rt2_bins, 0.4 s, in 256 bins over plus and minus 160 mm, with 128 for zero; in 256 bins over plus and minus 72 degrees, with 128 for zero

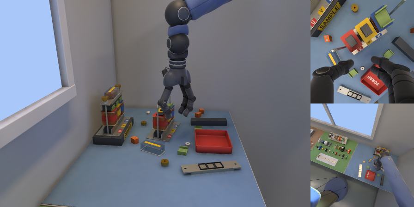R 675 -566 969, 2 -4 -100, -72 -69 1, 47, tips 0 -35 177, 15 34 178, -15 35 178. Base. Camera 562 317 1322, 20 -92 -34, -98 -21 -1

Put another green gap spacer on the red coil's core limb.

0 116 157 107 129 129 155 177 128 128 128 128 128 128 128 128 128 128 128 128
